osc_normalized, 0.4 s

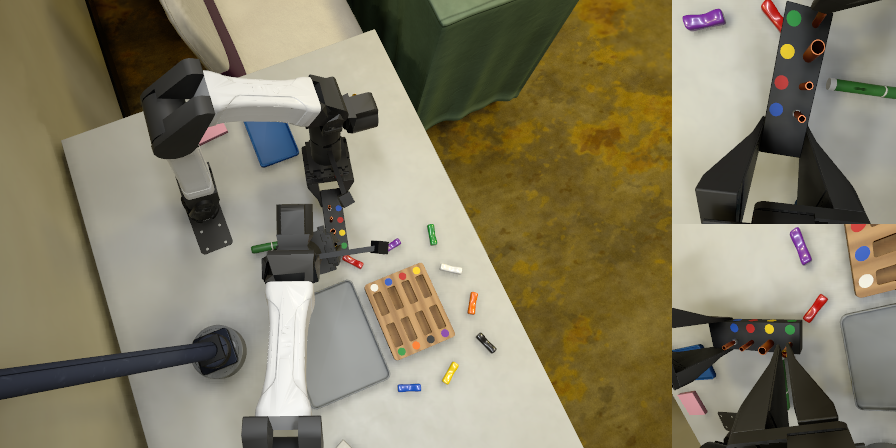R 285 94 104, 25 26 -93, -8 -95 -29, 7. L 312 190 68, -9 -29 -95, -97 24 2, 40. Camera 198 -125 1061, 10 26 -96, 93 -38 0

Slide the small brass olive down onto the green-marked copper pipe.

[0.003, 0.011, -0.002, -0.180, 0.021, 0.013, 1.00, 0.002, 0.002, -0.002, 0.005, -0.005, 0.000, 0.21]
